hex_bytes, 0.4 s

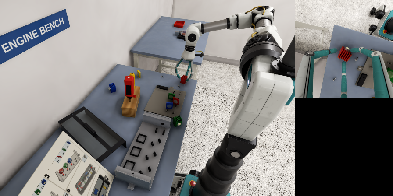R 262 705 1020, 0 100 0, -56 0 -83, 51, tips 0 -32 200, 28 16 200, -28 16 200. Base. Camera 741, 1 66 75, 100 -2 0

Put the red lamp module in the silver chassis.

800800800800800800E5280088C7F977A7B07FF8867B0800800800800
